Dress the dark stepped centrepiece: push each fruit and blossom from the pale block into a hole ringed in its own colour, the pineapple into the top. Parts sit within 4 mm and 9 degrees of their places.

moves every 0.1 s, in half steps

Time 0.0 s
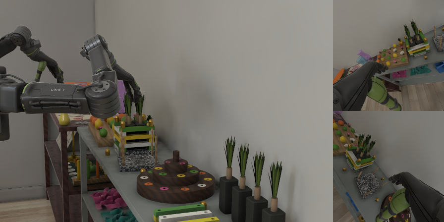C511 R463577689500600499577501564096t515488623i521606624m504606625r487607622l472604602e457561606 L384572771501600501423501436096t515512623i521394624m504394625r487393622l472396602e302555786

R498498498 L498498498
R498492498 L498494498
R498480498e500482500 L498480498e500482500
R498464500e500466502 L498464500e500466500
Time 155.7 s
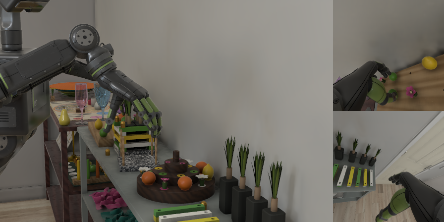C511 R481565529499600500597501474096t515488623i521606624m504606625r487607622l472604602e392548513 L463616847508597521419519445051t515486624i524421625m506420625r490459566l478461560e382551780

L500498496
hold
L500498496
hold
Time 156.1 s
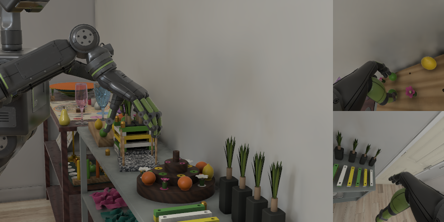C511 R481565529499600500597501474096t515488623i521606624m504606625r487607622l472604602e392548513 L463616847508597521419519445051t515486624i524421625m506420625r490459566l478461560e382551780

hold
hold
B498504500
B493515500
B486529500
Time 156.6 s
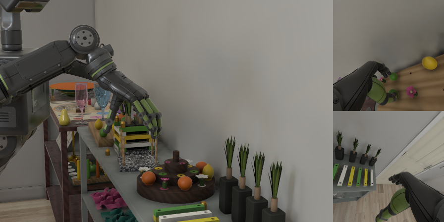C511 R481566530499600500597501474096t515488623i521606624m504606625r487607622l472604602e391548515 L462615848508597521419519445051t515486624i524421625m506420625r490459566l478461560e381551783

L496504510 B480540500
B477545500
B479543500
B484534500
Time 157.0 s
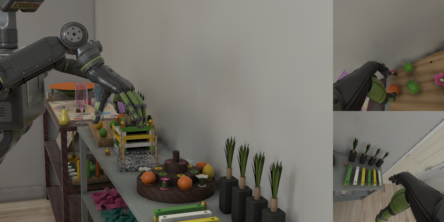C511 R471564551500600499597500474096t515488623i521606624m504606625r487607622l472604602e383548533 L453617868508598520419519445051t515486624i524421625m506420625r490459566l478461560e373551801

B491519499
hold
hold
hold
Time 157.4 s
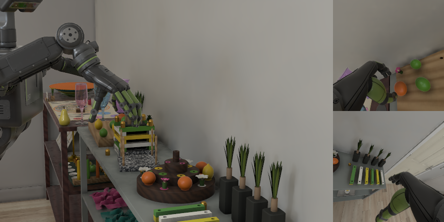C511 R469565554499600500596501474096t515488623i521606624m504606625r487607622l472604602e380548538 L452616872508597521419519445051t515486624i524421625m506420625r490459566l478461560e370550806

hold
hold
hold
hold
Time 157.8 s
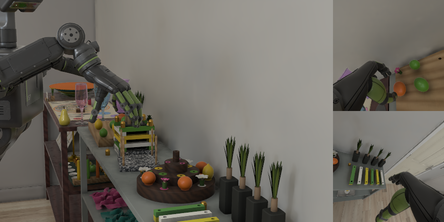C511 R469565555499600500596501474096t515488623i521606624m504606625r487607622l472604602e381548538 L452616872508597521419519445051t515486624i524421625m506420625r490459566l478461560e371551806

hold
hold
hold
L498510498t500501500i500499500m500499500
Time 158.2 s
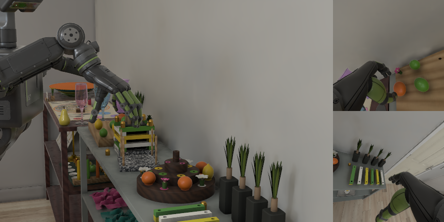C511 R469565554499600500596501474096t515488623i521606624m504606625r487607622l472604602e381548538 L452616872508597521419519445051t515486624i524421625m506420625r490459566l478461560e371551806

L496524498
L496534498i500499500
R500498500 L498538498
L500532498
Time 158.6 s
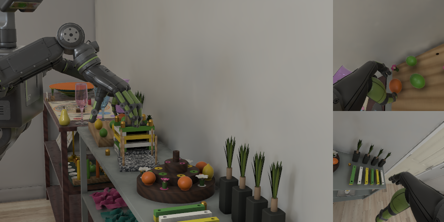C511 R469565555499600500596501474096t515488623i521606624m504606625r487607622l472604602e381548538 L452623872508597521419519445052t515487624i524420625m506420625r490459566l478461560e373551806

L500522498
L500512498
L498504498
L498500498
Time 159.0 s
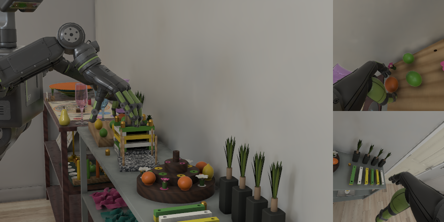C511 R470565555499600500596501474096t515488623i521606624m504606625r487607622l472604602e381548538 L452627871508597521419519445052t515487624i524420625m506420625r490459566l478461560e375551806

hold
hold
hold
Lt500488500i500512500m500512500
L500498500500498498500
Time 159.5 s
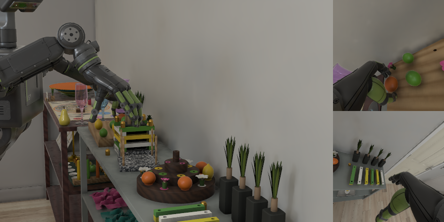C511 R469565555499600500596501474096t515488623i521606624m504606625r487607622l472604602e381548538 L452627871508597521419519445048t515485625i524422625m506422626r490459566l478461560e375551806

Lt500499500i500501500m500501500
Lt501488497i499503499m500504498r500500499l501500499
Lt502471492i498511497m499512495r500500497l501500497
Lt504459484i498520494m499520492
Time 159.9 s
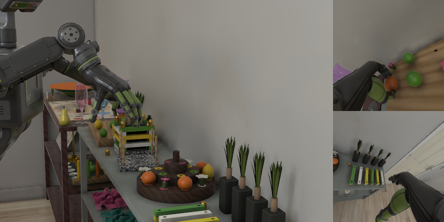C511 R469565555499600500596501474096t515488623i521606624m504606625r487607622l472604602e381548538 L452627871509597521419519444037t515479624i524427625m506426625r490459565l479461558e375551806

Lt504462485r500500497l501500497
L500496498t504460484i498521494m500521492r500500497l501499497
L502488498
L502478500t504462485r500500497l500500498
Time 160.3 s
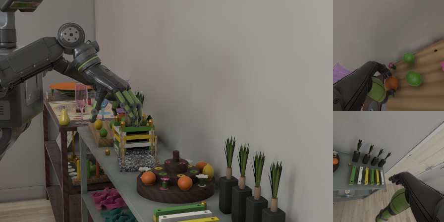C511 R469565555499600500596501474096t515488623i521606624m504606625r487607622l472604602e381548538 L452626871509597521419519444035t515478624i524428625m506427625r490460561l479460555e375551806

L500466500t504464486i497519495m499519493l500500498
L502454496t504467489i497516496m499517495r500499497l500500498
L502440490t503469490i498515496m499515495l500499498
L502428482t503471491i498514497m500514496r500499498
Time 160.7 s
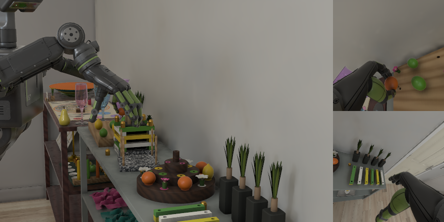C511 R469565555499600500596501474096t515488623i521606624m504606625r487607622l472604602e381548538 L452617871509597521419519444035t515478624i524428625m506427625r490459558l479460552e370550806

L507412470t503473492l500499499
L509402458t502474492i498513497m500513496r499499499l500499499e464500493
L511400450t502475493e470502495
L513402444e480502498
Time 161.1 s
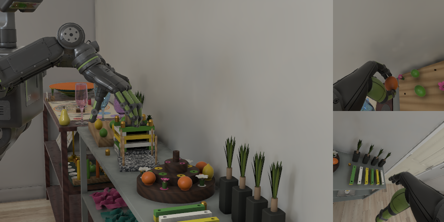C511 R469565555499600500596501474096t515488623i521606624m504606625r487607622l472604602e381548538 L453600864509597521419520444036t515478624i524428625m506427625r490458557l478459551e363549804

R500500498 L517406438
L519410434t502473492r500499499
L521414432
L523418428t502471491i498515496m500514495
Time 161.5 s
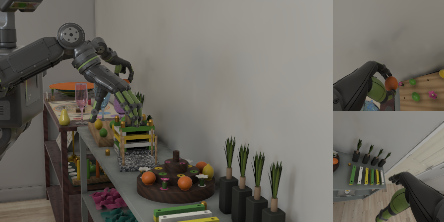C511 R469565554499600500596501474096t515488623i521606624m504606625r487607622l472604602e381548538 L457578849509597521419520444036t515478624i524428625m506427625r490457556l478459551e362549804

L525422424
L527428420
L531432415t503470490m500515495
L536442413
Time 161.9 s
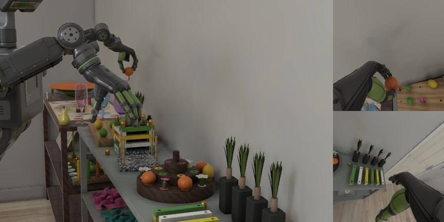C511 R469565554499600500596501474096t515488623i521606624m504606625r487607622l472604602e381548538 L462564835509597521419520444036t515478624i524428625m506427625r490457556l478459551e368548805

L542454409
L546468405
L548484403
L550498403
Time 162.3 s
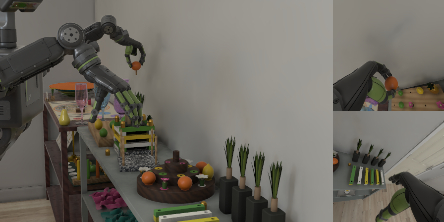C511 R470565554499600500596501474096t515488623i521606624m504606625r487607622l472604602e381548538 L473555812509597521419520444036t515478624i524428625m506427625r490457556l478459551e382547806

L550512405500502500500
L550524405
L548534407
L546540409e570500479
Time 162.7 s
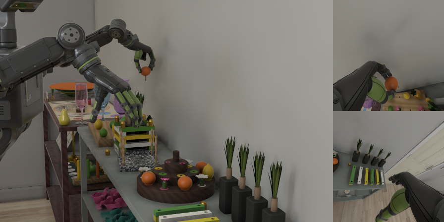C511 R470565554499600500596501474096t515488623i521606624m504606625r487607622l472604602e381548538 L482559795509597521419520445036t515478624i524428625m506427625r490457556l478459551e398547804

L544544409e570500477
L542544411e572506473
L538548411e575512467
L534550411t502471491e573512463
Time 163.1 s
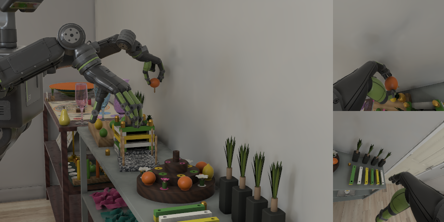C511 R470565554499600500596501474096t515488623i521606624m504606625r487607622l472604602e381548538 L493569775509597521419520445036t515478624i524428625m506427625r490457556l478459551e414548798

L532550409
L530550406
L526548406
L522544404
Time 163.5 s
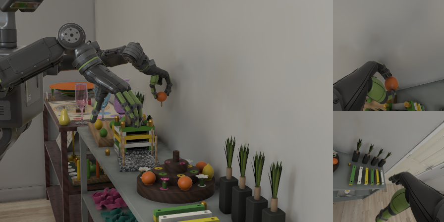C511 R470565554499600500596501474096t515488623i521606624m504606625r487607622l472604602e381548538 L501581753509597521419520445036t515478624i524428625m506428625r490457556l478459551e429552788

L518542402e565516437
L514540402m500514495
L512538400
L510536400
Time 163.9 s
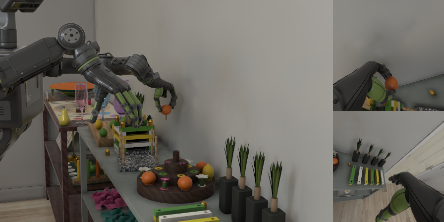C511 R470565554499600500596501474096t515488623i521606624m504606625r487607622l472604602e381548538 L505590731509597521419519445036t515478624i524428625m506427625r490457556l478459551e443557774

L508534400
L506534398e544516413
L502532396e538514411
L500530398e532516407
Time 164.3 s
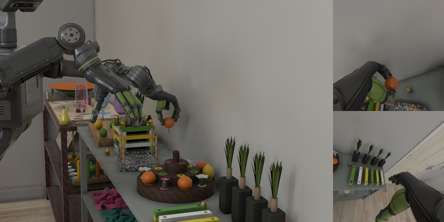C511 R470565554499600500596501474096t515488623i521606624m504606625r487607622l472604602e381548538 L507598709509597521419519445036t515478624i524428625m506427625r490457556l478459551e452561755

L500532398e524522406
L498532398e520514402
L496532404e514500410
L495530416e507500418
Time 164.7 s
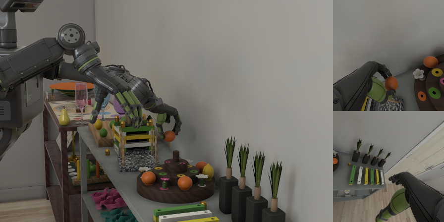C511 R470565554499600500596501474096t515488623i521606624m504606625r487607622l472604602e381548538 L507605689508597521419519445036t515478624i524428625m506427625r490457556l478459551e457563735

L495532436e501508434
L495534458
L498528480
L498524496
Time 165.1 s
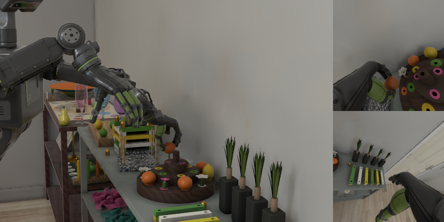C511 R470565554499600500596501474096t515488623i521606624m504606625r487607622l472604602e381548538 L507613676509597521419519445036t515478624i524428625m506427625r490457556l478459551e457566724

L498516502
L498510502
hold
hold
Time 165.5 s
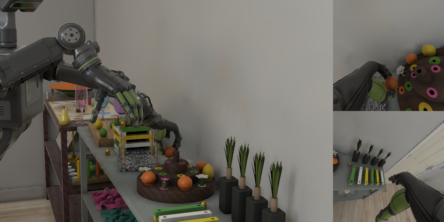C511 R470565554499600500596501474096t515488623i521606624m504606625r487607622l472604602e381548538 L507616676509597521419519445036t515478624i524428625m506427625r490457556l478459551e456568724

hold
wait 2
L498498504
L496498506
L496498506
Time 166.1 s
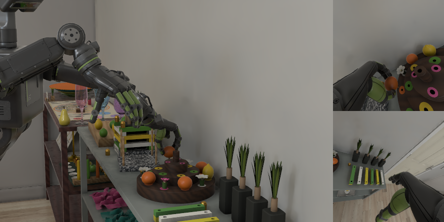C511 R470565554499600500596501474096t515488623i521606624m504606625r487607622l472604602e381548538 L507616676509597521419519445036t515478624i524428625m506427625r490457556l478459551e456568725

hold
hold
hold
L496502502t501472491m501514496
L494506502
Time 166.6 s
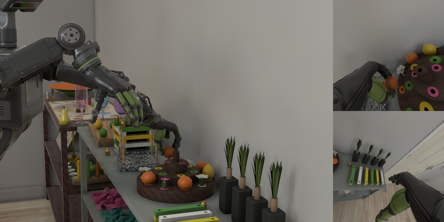C511 R470565554499600500596501474096t515488623i521606624m504606625r487607622l472604602e381548538 L506616676509597521419519445036t514478624i524428625m506427625r490457556l478459551e456568725

L494508502
L494508502
L496508502
L496510502
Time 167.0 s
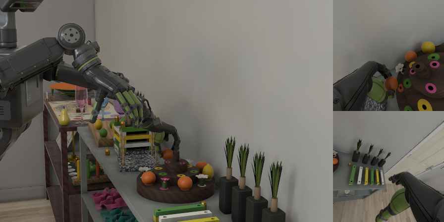C511 R470565554499600500596501474096t515488623i521606624m504606625r487607622l472604602e381548538 L506618676509597521419519445036t513478624i524428625m507427625r490457556l478459551e456569725

L498510504t503473492i498514497m499514496
L498508502
L498508502t504473492
L498510502
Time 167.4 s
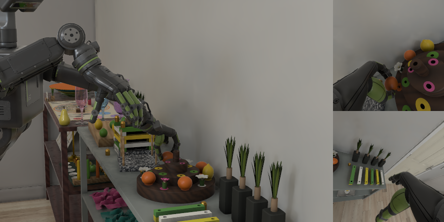C511 R470565554499600500596501474096t515488623i521606624m504606625r487607622l472604602e381548538 L506621676509597521419519445036t514478624i524428625m506427626r490457556l478459551e456571725

L498510502t504474493m500513496
L498508502i498513497
L498510502
L498512502
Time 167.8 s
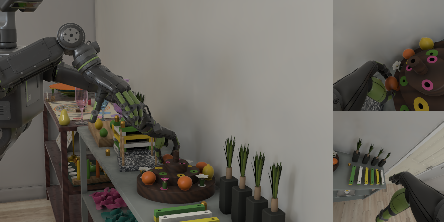C511 R470565554499600500596501474096t515488623i521606624m504606625r487607622l472604602e381548538 L506623677509597521419519445036t514478624i524428625m506427626r490457556l478459551e455572724

L500512502
L500510502
L498510502
L498512502
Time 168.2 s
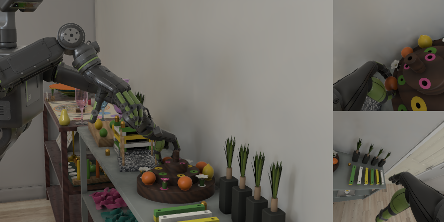C511 R470565554499600500596501474096t515488623i521606624m504606625r487607622l472604602e381548538 L506626677509597521419519445036t514478624i524428625m506427626r490457556l478459551e455573724

L498512502
L498510502
L498512502t504472491i498515496m500514495
L498498502
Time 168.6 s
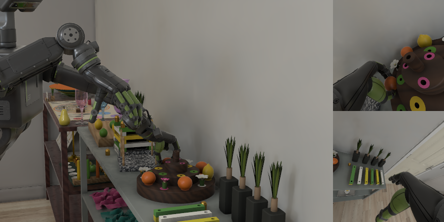C511 R469565554499600500596501474096t515488623i521606624m504606625r487607622l472604602e381548538 L506626676509597521419520445036t514478624i524428625m506427625r490457556l478459551e455574724

hold
hold
hold
hold
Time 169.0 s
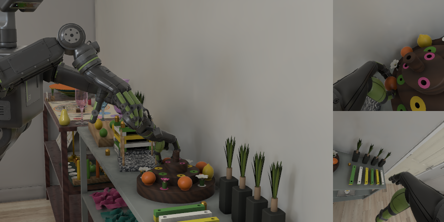C511 R470565554499600500596501474096t515488623i521606624m504606625r487607622l472604602e381548538 L506626676509597521419519445036t515478624i524428625m507427625r490457556l478459551e455574724

hold
Lt502482496i499509498m500509498
L498498502t500497500i500502500m500502500
Lt500502500i500498500m500498500
Lt500503500i500496500m500496500
Lt500507500i500493500m500493500r500501501l500501501
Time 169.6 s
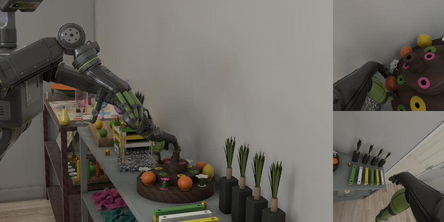C511 R470565554499600500596501474096t515488623i521606624m504606625r487607622l472604602e381548538 L506626676509597521419519445042t514481624i524425625m506424625r490457556l478459551e455574724

L498496502t501507500i499493500m500493500r500501502l501502503
L498486502t501504500i500497500m500497500r500502506l500502505
L498476502m500501500r500501504
L498464502t500499500i500501500l500500502
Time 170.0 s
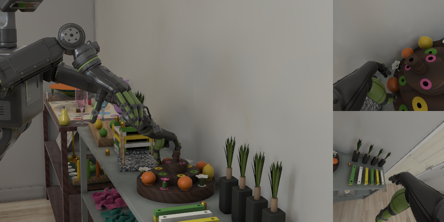C511 R470565554499600500596501474096t515488623i521606624m504606625r487607622l472604602e381548538 L506624676509597521419519445052t515487624i524420625m506419625r490459561l478461555e455573724

L500456506r500502503l501499503
L502450528498498498500r500502503
L501446554498496498500r500501503
L503444578498494498500l500500502e503470570
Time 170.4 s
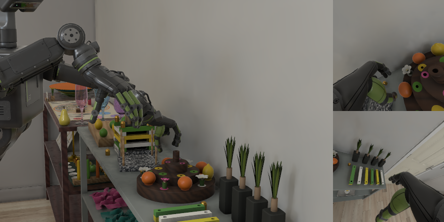C511 R470565554499600500596501474096t515488623i521606624m504606625r487607622l472604602e381548538 L506613684510597520420520443050t515486624i524421625m506421625r490461564l479460558e456569731

L502444594496492496500r500499501e499468582
L502446602496492496500r500499501
L500448602496494498500r500499501l501501501
L498448602496494498500
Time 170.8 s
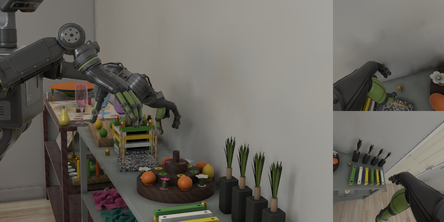C511 R470565554499600500596501474096t515488623i521606624m504606625r487607622l472604602e381548538 L507601705511598518424520438050t515486624i524421625m506421625r490460565l479461560e454563750

L496450602496492496500r500500501e473472584
L494452604496492496500
L492452604496494496500
L490452606496494496500
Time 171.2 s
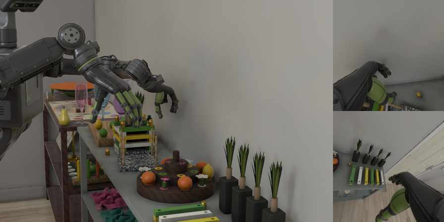C511 R470565554499600500596501474096t515488623i521606624m504606625r487607622l472604602e381548538 L505591727514598515428520434050t515486624i524421625m506421625r490460566l479461560e446558769

L488454604498494498500
L484456604498494498500e445472571
L480456604496494496500
L476456604496494496500
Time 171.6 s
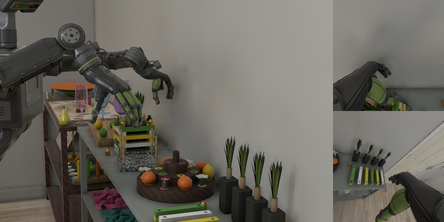C511 R470565554499600500596501474096t515488623i521606624m504606625r487607622l472604602e381548538 L502582749516598513431521430050t515486624i524421625m506421625r490460566l479461560e434553785

L474456602498494498500
L472458604498494498500
L468458601498496496500
L462460601496496496500
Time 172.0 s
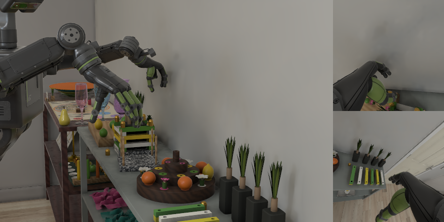C511 R470565554499600500596501474096t515488623i521606624m504606625r487607622l472604602e381548538 L495573771517598512434521428050t515486624i524421625m506421625r490460566l479461560e418550796

L458462601496494498500
L456466599498494498500
L454468599498496498500
L452472599498496498500
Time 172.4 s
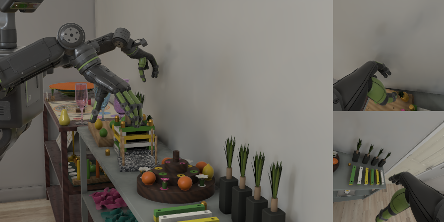C511 R470565554499600500596501474096t515488623i521606624m504606625r487607622l472604602e381548538 L487567789518598511437520425050t515486624i524421625m506421625r490460566l479461560e400548803

L450474599498496498500
L448482599498496498500
L446488601498496496500
L446498603498496496500
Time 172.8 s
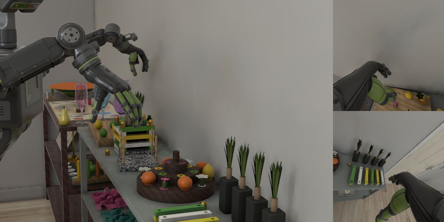C511 R470565554499600500596501474096t515488623i521606624m504606625r487607622l472604602e381548538 L476563811520598510439520423050t515486624i524421625m506421625r490460566l479461560e382547806

L450506599498496498500
L458524599e442502497
Re498496500 L466540595498496498500e454504495
L478556590e468504497
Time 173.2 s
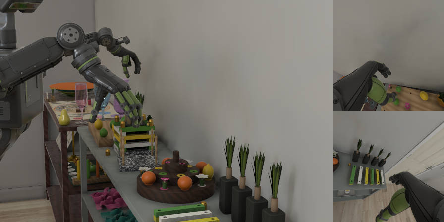C511 R469565554499600500596501474096t515488623i521606624m504606625r487607622l472604602e381548538 L466570834521597508442519421050t515486624i524421625m506421625r490460566l479461560e369547805

L491570582500496498500
L501584572
L509590562500498498500
L515594552498498498500
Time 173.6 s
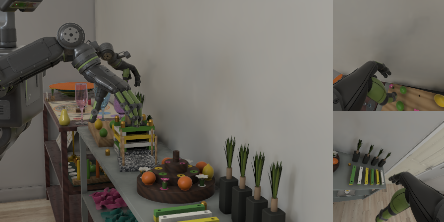C511 R469565554499600500596501474096t515488623i521606624m504606625r487607622l472604602e381548538 L466586848521597508443519420050t515486624i524421625m506421625r490460566l479461560e368547805

L521598544
L523596534500498498500
L522590526500498498500
L516576518
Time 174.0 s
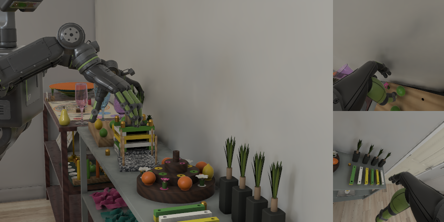C511 R470565554499600500596501474096t515488623i521606624m504606625r487607622l472604602e381548538 L471608858522597507444519419050t515486624i524421625m506421625r490460566l479461560e377548806

L512558508
L506540502
L502526498
L498516498
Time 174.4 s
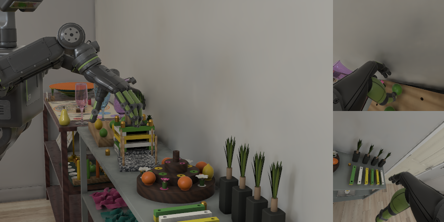C511 R470565554499600500596501474096t515488623i521606624m504606625r487607622l472604602e381548538 L472617858522597508444519419050t515486624i524421625m506421625r490460566l479461560e382549806

L498510498
hold
hold
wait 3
L500496496
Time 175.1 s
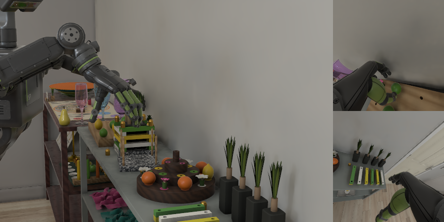C511 R470565554499600500596501474096t515488623i521606624m504606625r487607622l472604602e381548538 L472618858522597508444519419050t515486624i524421625m506421625r490460566l479461560e382549806

hold
L500498496
L500498498
hold
